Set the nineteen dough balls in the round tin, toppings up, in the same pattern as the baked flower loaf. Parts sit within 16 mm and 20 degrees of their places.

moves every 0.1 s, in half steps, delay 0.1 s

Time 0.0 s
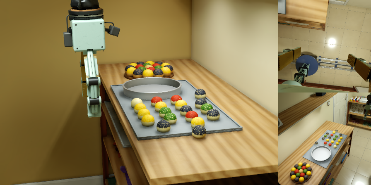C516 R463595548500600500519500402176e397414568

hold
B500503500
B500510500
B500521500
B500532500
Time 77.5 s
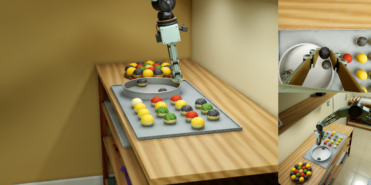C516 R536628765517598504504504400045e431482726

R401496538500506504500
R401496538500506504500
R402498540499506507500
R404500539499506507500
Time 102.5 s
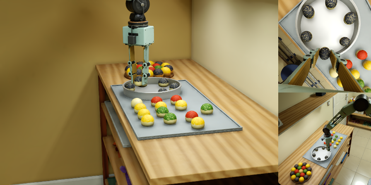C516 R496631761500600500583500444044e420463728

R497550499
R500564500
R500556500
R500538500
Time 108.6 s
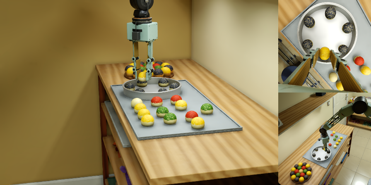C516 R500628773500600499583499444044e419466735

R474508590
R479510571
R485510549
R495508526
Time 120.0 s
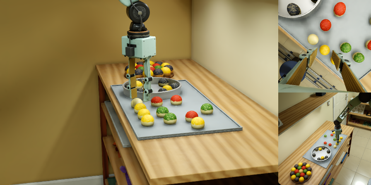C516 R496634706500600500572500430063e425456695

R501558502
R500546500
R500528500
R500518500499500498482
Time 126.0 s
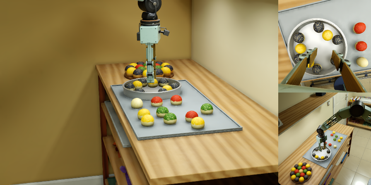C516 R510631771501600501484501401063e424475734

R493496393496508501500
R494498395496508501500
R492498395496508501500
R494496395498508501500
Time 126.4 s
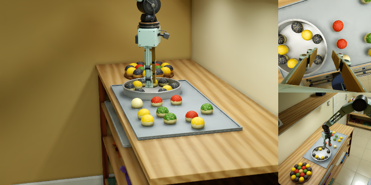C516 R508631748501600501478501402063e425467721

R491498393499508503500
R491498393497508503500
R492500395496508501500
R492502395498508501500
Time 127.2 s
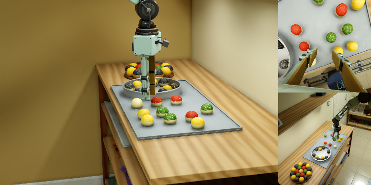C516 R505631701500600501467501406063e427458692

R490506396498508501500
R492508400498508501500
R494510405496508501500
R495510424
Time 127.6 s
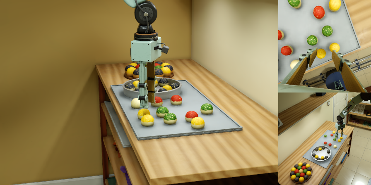C516 R503632679500600501461501408063e427457678

R497508450497504499500
R498506475
hold
hold
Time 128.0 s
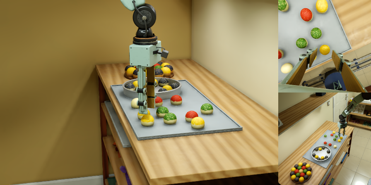C516 R503634669501600501459501409063e428458670

hold
R500526500498500501500
R501550502
R501558502
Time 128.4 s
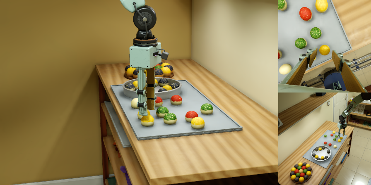C516 R503635669500600500459500409063e429459671

R500542500
R498528501
R500518500500500500482
R500508500
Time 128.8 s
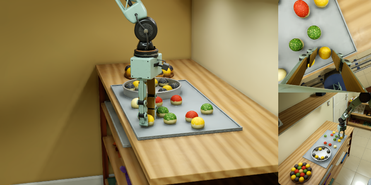C516 R503646669500600500459500409063e433466671

R500504500
hold
hold
hold
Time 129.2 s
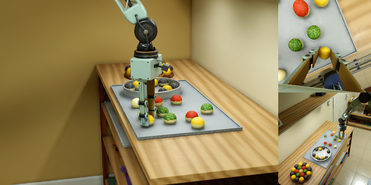C516 R503646669500600500459500409046e433467671

R500504500500500500497
hold
hold
R500502500500500500496
R500502500500500500509
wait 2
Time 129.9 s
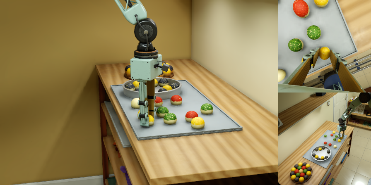C516 R503647669500600500459500409045e433467671

hold
hold
R500482500
R498460501
R499438509500498500500
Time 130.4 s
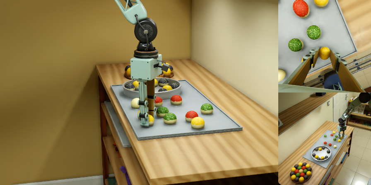C516 R503646669500600500459500409045e433466671

R503432525500496500500
R505448561501494502500
R507468597501490502500
R509486613499488503500
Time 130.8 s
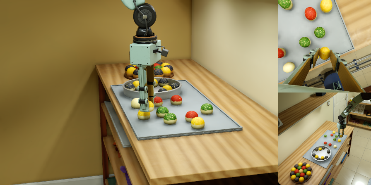C516 R503632675501600500461501408045e427457675

R509488613500488500500
R508490611502488499500
R509492613502488499500
R509496613503488501500
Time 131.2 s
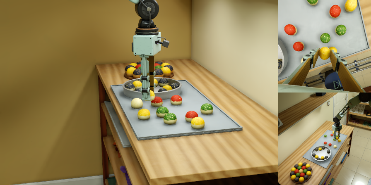C516 R505629700500600499470499405045e426457691

R506498612504488500500
R508498611504488499500
R509496613504488499500
R508500611502488499500
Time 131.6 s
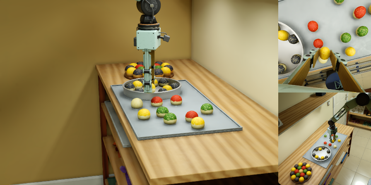C516 R507629725499600499479499402045e426461706

R507502609502488499500
R509506607504488499500
R507508598504490499500
R506512579504492499500
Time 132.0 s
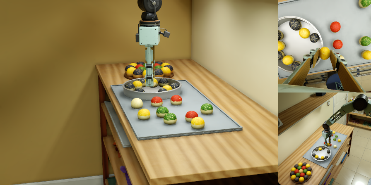C516 R508629749499600499488498401045e425467721

R505512554504494499500
R502506527504496499500
hold
hold
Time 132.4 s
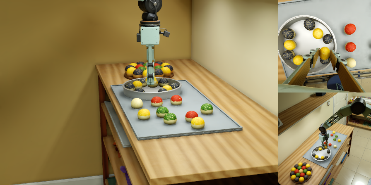C516 R509631762500600499493499400045e425472728

hold
R499526498
R497552499
R499566498
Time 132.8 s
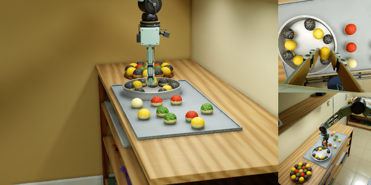C516 R509633762500600500493500400045e426472728

R500556500
R500538500
R500522500499500498510
R499506498499500498508
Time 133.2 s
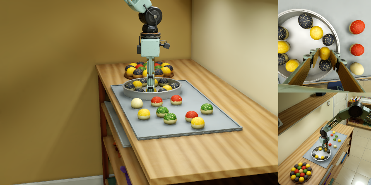C516 R509645762499600500493500400045e429480729

R500502500
hold
hold
hold
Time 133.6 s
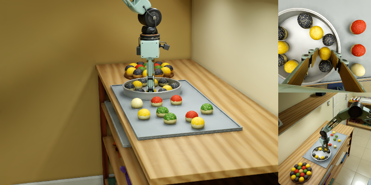C516 R509646762500600500493500400053e429481730

R499482498
R499464496
R497444488500504500500
R498438475500510500510
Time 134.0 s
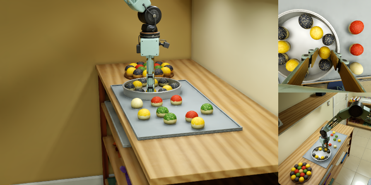C516 R509644762500600500493500400053e428478729

R493452445501518502500
R489472414501526502500
R487488399501530502500
R487490398499532503500
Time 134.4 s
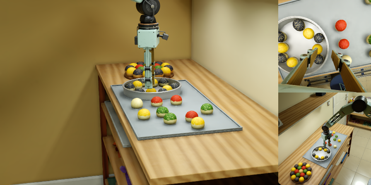C516 R507632750501600500480500402063e425467721

R487492398499532503500
R487496398498530501500
R487498398498530501500
R487498399497530503500
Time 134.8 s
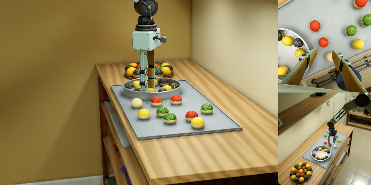C516 R505631727501600501457501410063e425460707

R487502398497530503500
R485504398498530501500
R487508404498528501500
R489510409496526501500
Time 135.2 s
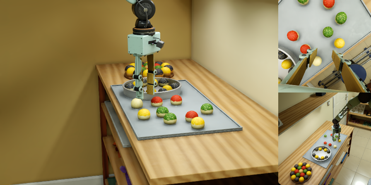C516 R502631705501600501437501422063e426456693

R491512430496522501500
R493512451498516501500
R497508475
hold
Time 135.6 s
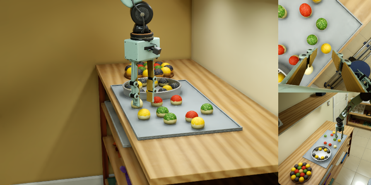C516 R500633689500600501425501434063e427456683

hold
hold
R502526499498500501500
R502550499
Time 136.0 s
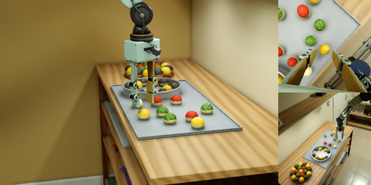C516 R499634688500600500425500434063e427456683

R503558501
R500544500
R498528501
R500518500499500498481
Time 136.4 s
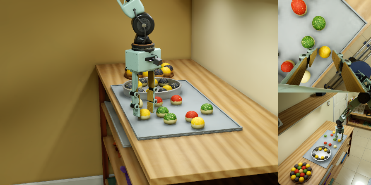C516 R500644688499600500425499434063e431464683

R500508500
hold
hold
hold
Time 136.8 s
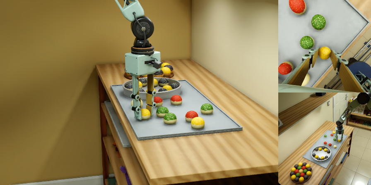C516 R500647688500600499425499434048e432465683

hold
hold
hold
R500486500
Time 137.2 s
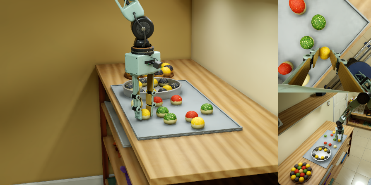C516 R500647688500600499425499434045e432465684

R500464500
R500440506500502500500
R505432517
R516448550501504502500
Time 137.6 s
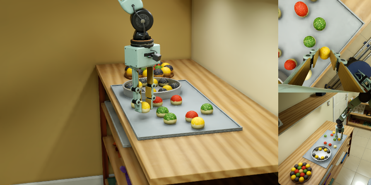C516 R500638689500600500424500435044e429460684

R525470583501506502500
R530488600498506501500
R530490602500508500500
R530490602502508499500
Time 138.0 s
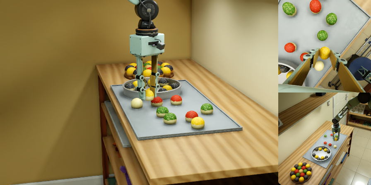C516 R505631707500600499421499438044e427459693

R530492600502506499500
R529494603502506499500
R530496600501506497500
R532498599501506497500
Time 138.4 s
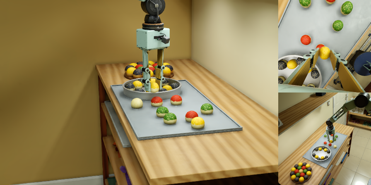C516 R512629729499600499418498443044e428464707

R530498600504508499500
R528498601504508499500
R530498600503506497500
R530500600503506497500
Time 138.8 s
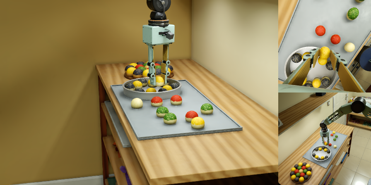C516 R518628751499600499415498448044e429473719

R530502600503508497500
R530502600501508497500
R530504600501506497500
R530508596503506497500
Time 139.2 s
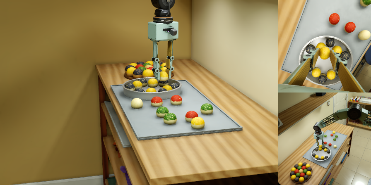C516 R523628770499600498412498452044e430485732

R527510588503506497500
R522512571503504497500
R516514550504502499500
R510508524504502499500
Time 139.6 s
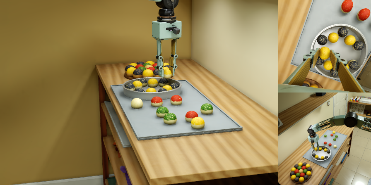C516 R529631791499600498410498456044e432501743

hold
hold
hold
R499526498
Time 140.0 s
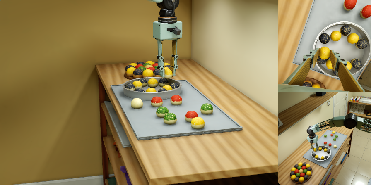C516 R530631793499600499410499457044e432505744

R500552500502500499500
R502566499
R500556500
R500538500501500497500
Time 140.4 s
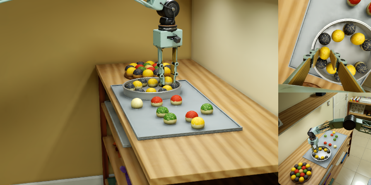C516 R530642792499600500410499457044e433510744

R500520500499500498508
R499504498
hold
R500502500
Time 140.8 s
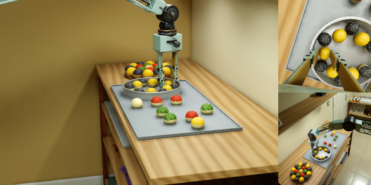C516 R530646792500600500410500457048e434513745

hold
hold
R501482502
R502462499
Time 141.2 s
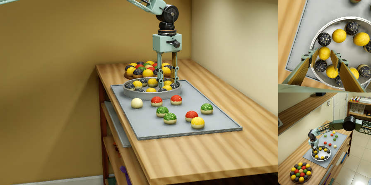C516 R530646792500600500410500457052e434513745

R502442488
R503440471500500500510
R509458438
R515478408
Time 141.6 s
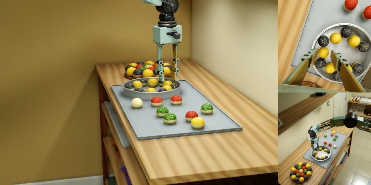C516 R531634788501600500410501457054e432504742

R517490394
R514490395
R515492397
R514496395
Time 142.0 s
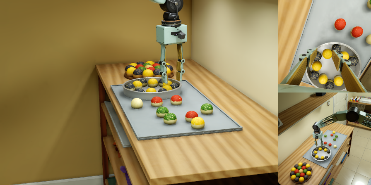C516 R534632765501600500410501457063e435494729

R516496394
R516494396
R515496397
R515498397
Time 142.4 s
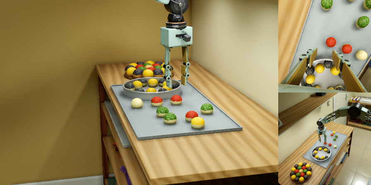C516 R537631745500600501410501456063e438489716

R514498395
R516498394
R516498396
R516500396
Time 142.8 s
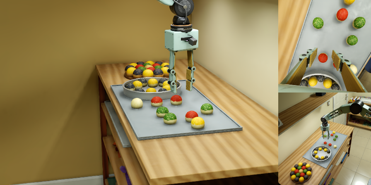C516 R541630719500600501410500457063e440487702

R516502396
R516502394
R514500395
R516502396
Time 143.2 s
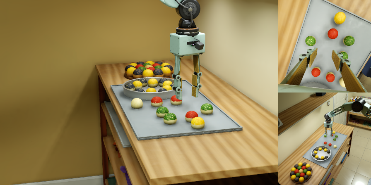C516 R544631696500600500410500457063e442487688

R516506396
R515508397
R513508400
R513508409
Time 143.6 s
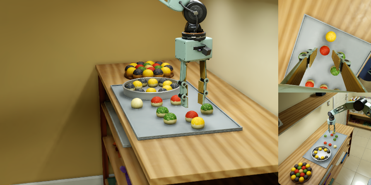C516 R548632673500600501410500456063e444490675

R509510427
R508508449
R505506474
hold
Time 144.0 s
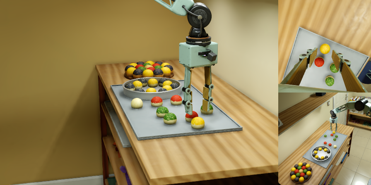C516 R550633659500600501410500457063e445494665

hold
hold
R500526500500500500500
R500550500
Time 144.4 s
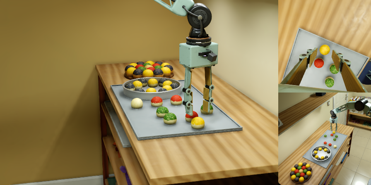C516 R550634659500600500410500457063e445495665

R502558499
R500544500
R497528499
R500518500499500498482
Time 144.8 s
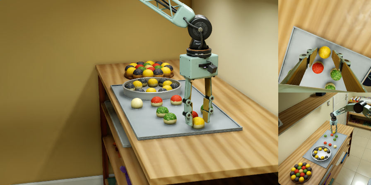C516 R550645659500600500410500457063e448502664

R500508500
hold
hold
hold
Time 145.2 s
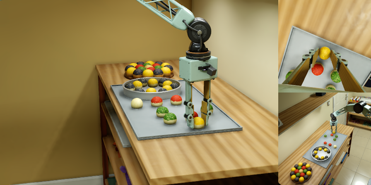C516 R550646658500600500410500457047e448503664

hold
hold
R500484500500500500497
R501462502500500500496
R496438510500500500509
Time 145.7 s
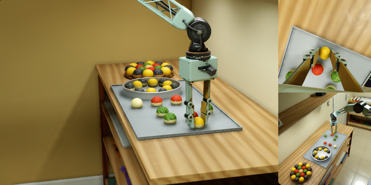C516 R550646658500600500410500457045e448502665

R488434524501500502490
R472452554501500502510
R458472584499500503490
R450484600499500503490
